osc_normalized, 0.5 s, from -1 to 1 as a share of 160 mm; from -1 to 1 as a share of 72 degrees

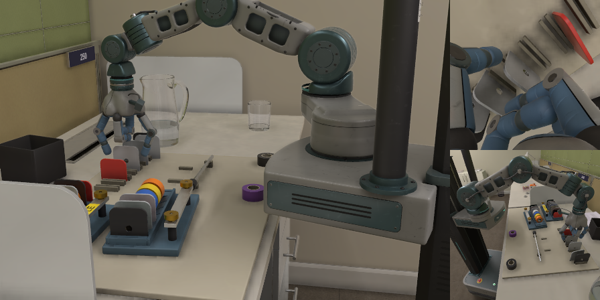R 659 -59 71, 0 0 -100, 95 32 0, 80, tips 0 -49 157, -17 0 123, 0 50 158, 22 0 94. Base. Camera -241 1024 480, 47 -84 -29, -87 -48 -1

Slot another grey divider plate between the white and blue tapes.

[0.000, 0.000, -0.008, 0.000, 0.000, 0.000, 0.21, 0.000, 0.053, -0.002, 0.000, 0.000, 0.000, 0.000, -0.054, 0.000, 0.000, 0.000, 0.000, 0.000, 0.000, 0.000]
